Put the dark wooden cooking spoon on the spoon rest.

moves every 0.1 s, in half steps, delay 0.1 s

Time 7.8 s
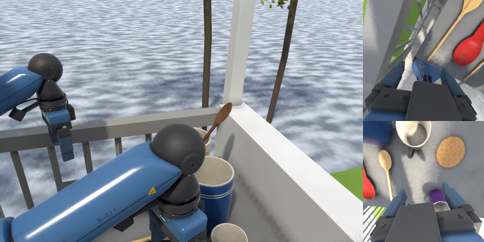C529 R502615329500600500561500421094e434575291 L422614411500600500561500421094e357581371

hold
B502500495
B507500483
B513501466
B518501452
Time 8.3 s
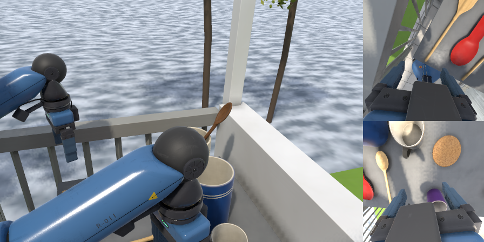C529 R504614324500600500558500419094e435575290 L426614409501600500558500419094e359581372

L506502501 B523501441
B526500435
B525500434
B523500439
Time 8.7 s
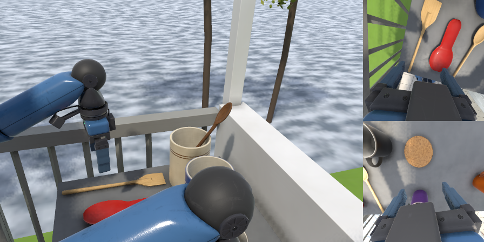C529 R516615298500600500540500408094e441575278 L458615397500600500540500408094e385581374

B520501447
B515501459
B509500475
B504500490
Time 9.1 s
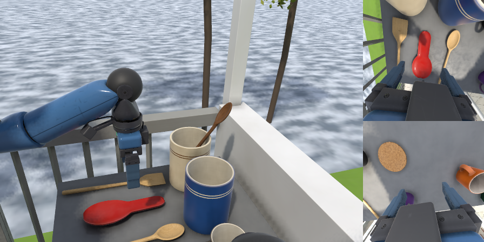C529 R519615282500600500528500404094e442575271 L474615387500600500528500404094e398581374

hold
hold
hold
hold
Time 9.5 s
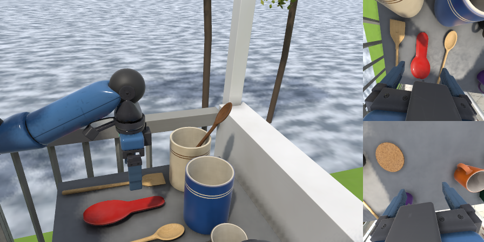C529 R519614281500600500528500404094e442575270 L474614386500600500528500404094e400581373

hold
L515490510502500498493
L529478525503502494480
L545468539503502490500
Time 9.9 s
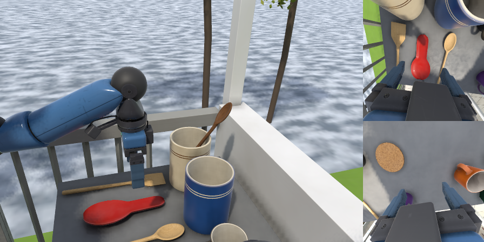C529 R519615281500600500528500404094e442575270 L477613388502600501527500404094e401581374

L558460549505502487467
L569454554504504485500
L573454558506504483471
L573454558506504483500
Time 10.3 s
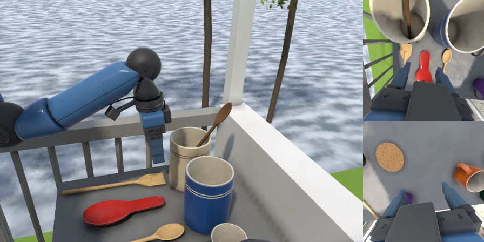C529 R519615281500600500528500404094e442575270 L490604399512599503525500403060e410576378

L573456558506504483494
L573458558506504483500
L573460556506504483500
L571462554504502483500
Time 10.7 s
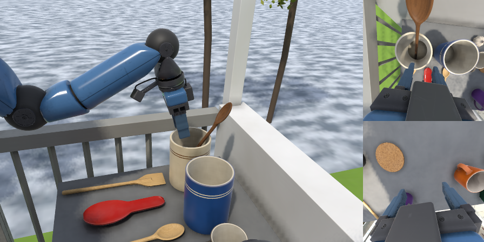C529 R519615281500600500528500404094e442575270 L507595412524597507522502403047e421569384

L564468549504502485500
L548478534505502489500
L531486522503502494497
L513492510502500496497
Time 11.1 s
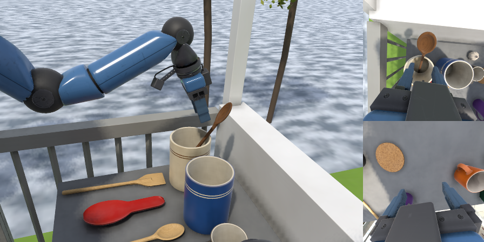C529 R519615281500600500528500404094e442575270 L519589421532594509521503402047e429561389

L502496502502500498497
hold
L500500500
hold
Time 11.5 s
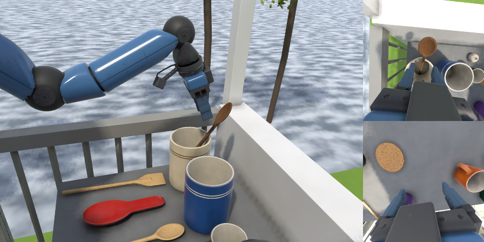C529 R519615281500600500528500404094e442575270 L520588422534594510521503402044e430560390

hold
hold
hold
L506518501498500500497
L514538502498500500493
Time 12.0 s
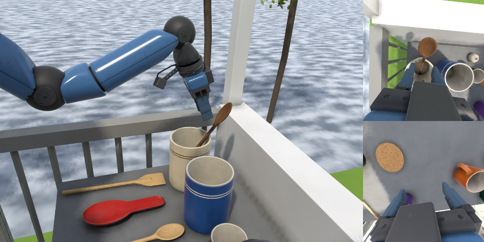C529 R519615281500600500528500404094e442575270 L521589422534594510521503402044e430559390

L517546504
L517544504500500498494
L515538504
L510530503
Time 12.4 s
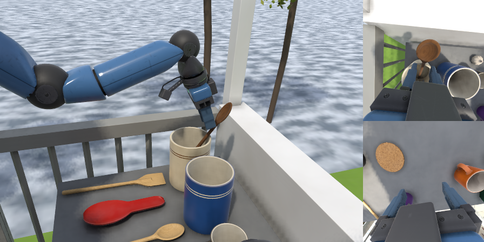C529 R519615281500600500528500404094e442575270 L524598423534594509521502402034e431559390

L506514501
hold
hold
L498500500500500500466
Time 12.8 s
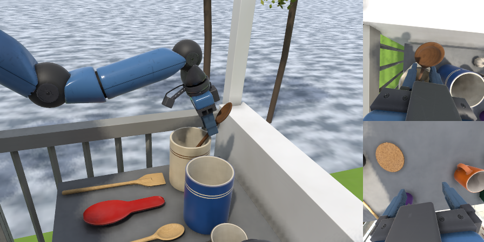C529 R519615281500600500528500404094e442575270 L526602423534594509521502402034e431558391

hold
hold
hold
hold
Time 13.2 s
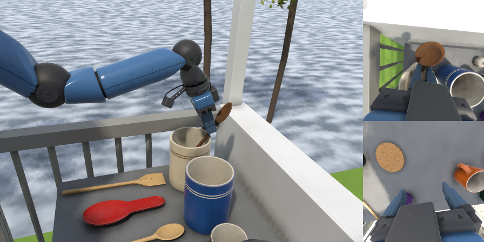C529 R519615281500600500528500404094e442575270 L525602423534594509521502402011e431558391

hold
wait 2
L505476493504506502500
L512452486506512503500
L518428480511518505500
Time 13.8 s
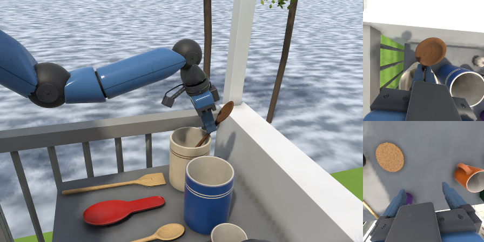C529 R519615281500600500528500404094e442575270 L526600423534594510519503402009e432558390

L521410475513524505500
L525398471513528505500
L523400471515528506500
L515410470517530506500
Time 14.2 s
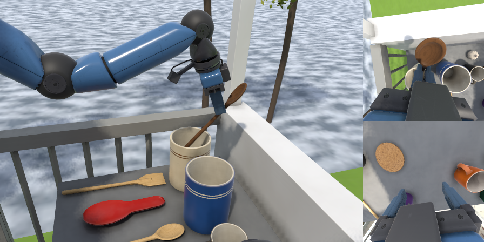C529 R519615281500600500528500404094e442575270 L531578417533594513499514401009e440548388

L503424471517532506500
L487444473517532504500
L471464477517532504500
L459486479517534504500
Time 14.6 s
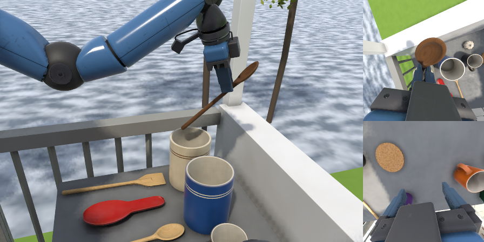C529 R519615281500600500528500404094e442575270 L531564411533593517477525406009e443546385

L451498480519534504500
L445510480518532502500
L439518481516532502500
L438520483517534504500
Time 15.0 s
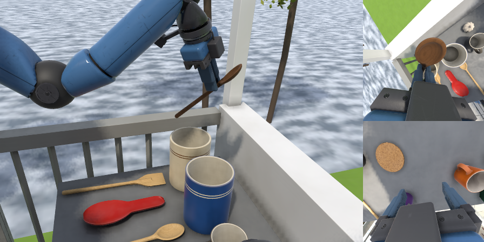C529 R519615281500600500528500404094e442575270 L521563407536591521454536419009e436556382

L438520483519534504500
L439522481518532502500
L439524481516532502500
L441524481517534504500
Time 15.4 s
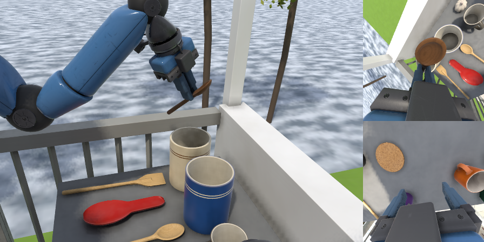C529 R519615281500600500528500404094e442575270 L507568403540589523435545439009e424568378

L441526481519534504500
L443528481518532502500
L445528480516532502500
L445530480516534502500
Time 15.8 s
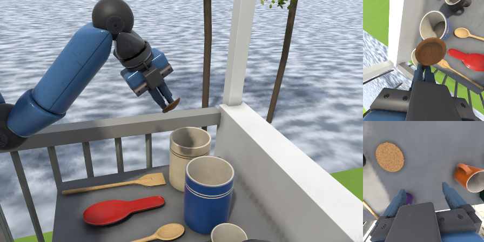C529 R519615281500600500528500404094e442575270 L494574399544586525422551464009e410577375

L445532480516534502500
L445534480518532502500
L447534480519532504500
L447536480517532504500
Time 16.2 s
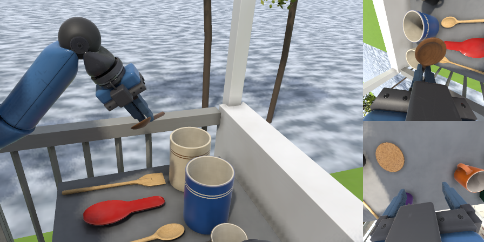C529 R519615281500600500528500404094e442575270 L482581394550583524415553492009e393583371

L447538478516534502500
L449540478518534502500
L451542478518532502500
L451544478516532502500
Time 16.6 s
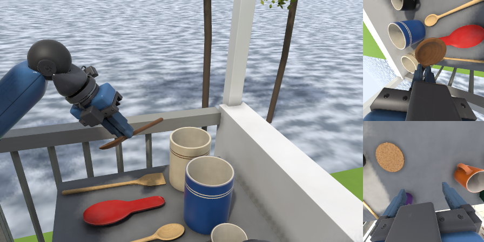C529 R519615281500600500528500404094e442575270 L471589390554581522416550522009e374587369

L451544478516534502500
L451544480518534502500
L451546480518532502500
L453546477516532502500
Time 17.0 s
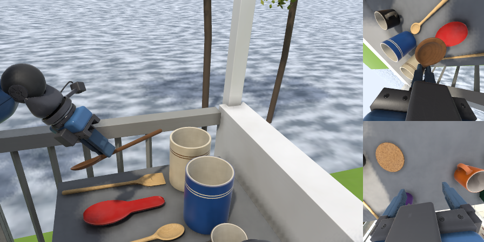C529 R519615281500600500528500404094e442575270 L460599385558579519424543549009e354585367

L457548479517534504500
L466552484517534504500
L476554489517532504500
L491560495517532506500
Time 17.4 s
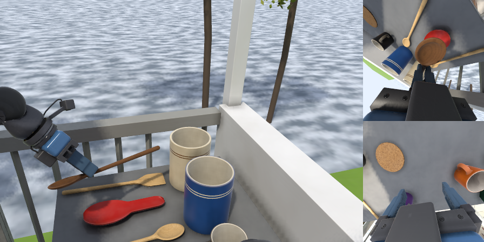C529 R519615281500600500528500404094e442575270 L451610380560579514439534572009e338581365

L506566501517532508500
L525570509517530510500
L540568515515526510500
L540550515511518507500
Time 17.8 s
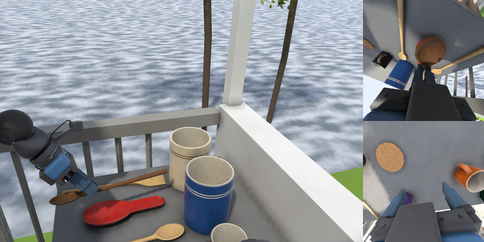C529 R519615281500600500528500404094e442575270 L452624381558581511457520588009e339581364

L530532513507510505500
L513514507
L502502502500502500500
hold
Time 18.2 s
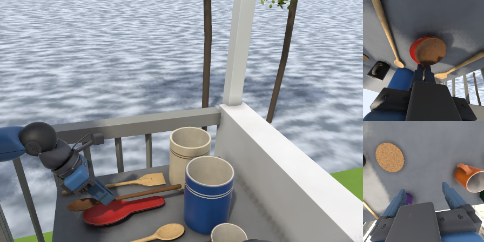C529 R519615281500600500528500404094e442575270 L459633383556582510464513593009e347584364

hold
hold
hold
L511510505
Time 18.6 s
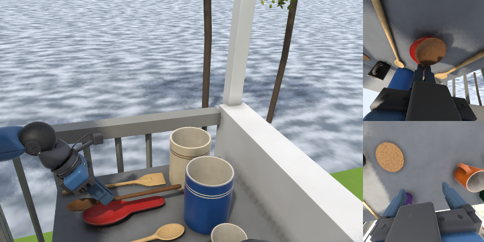C529 R519615281500600500528500404094e442575270 L459632383556582509465513593009e347584364

L519518510502500502500
L526522511
L526524511
L517522508500498500500
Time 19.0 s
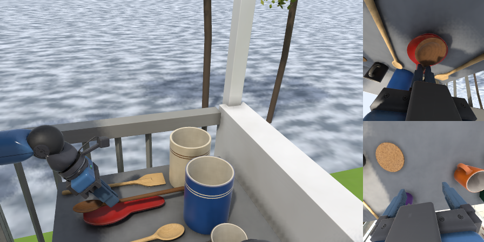C529 R519615281500600500528500404094e442575270 L463637385555583510465512593009e353585365

L511518505
L504516502
L500514502
L500508500
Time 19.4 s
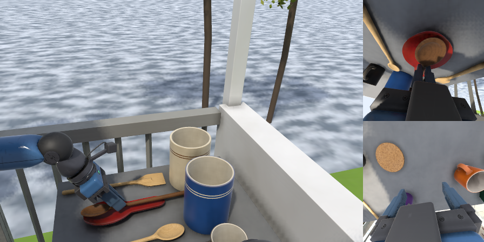C529 R519615281500600500528500404094e442575270 L465641386555583511464512592009e354585365

hold
L500500500500500502500
hold
hold
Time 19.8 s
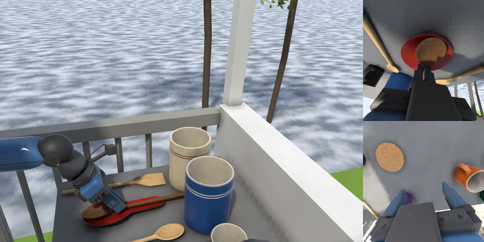C529 R519615281500600500528500404094e442575270 L465642386555583511464512593009e355585365

L500500500500500500515
L500500500500500500507
hold
hold
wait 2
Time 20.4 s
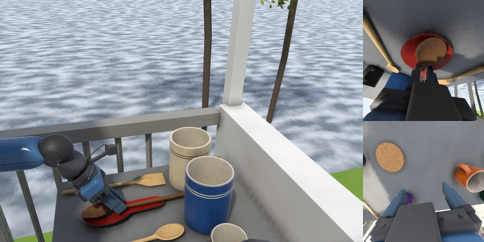C529 R519615281500600500528500404094e442575270 L465642386555583511464512593024e355585365

hold
hold
L500496500
L498476500
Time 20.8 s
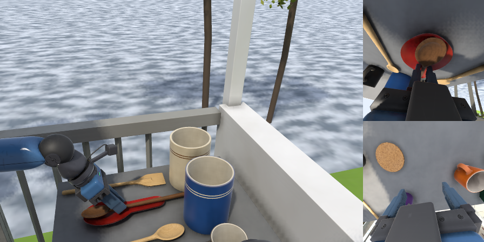C529 R519615281500600500528500404094e442575270 L465642386555583511464512593016e355585365

L496454500500500500517
L492432497
L485416496500500500536
L479408496
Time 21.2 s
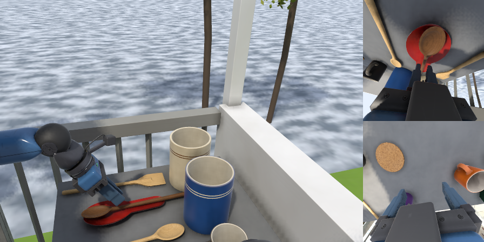C529 R519615281500600500528500404094e442575270 L464630386555583511464512593024e353585365

L477410497500500500528
L481430496
L490454497
L496478498
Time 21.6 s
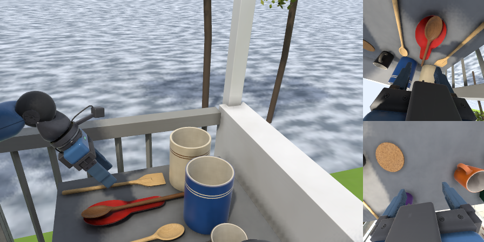C529 R519615281500600500528500404094e442575270 L460614385555583511464512593060e351585365

hold
hold
hold
hold
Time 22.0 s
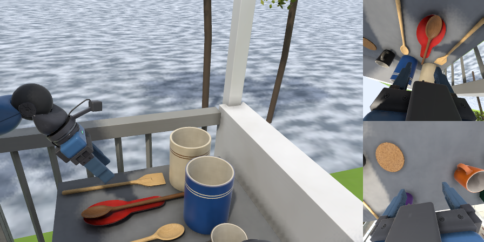C529 R519615281500600500528500404094e442575270 L459611385555583511464512593060e352585365

hold
hold
hold
hold
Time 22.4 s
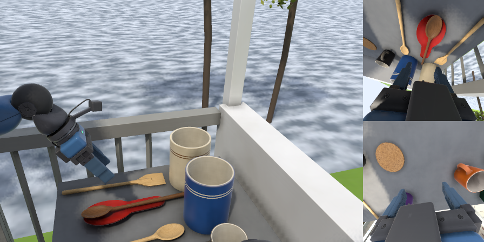C529 R519615281500600500528500404094e442575270 L459611385555583511464512593060e352585365

hold
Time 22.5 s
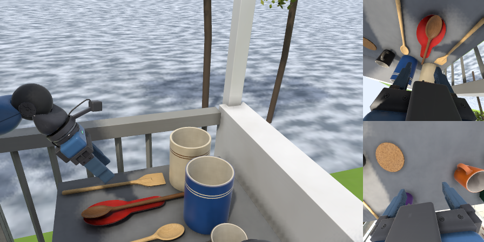C529 R519615281500600500528500404094e442575270 L459611385555583511464512593060e352585365

hold
hold
L500498500
done
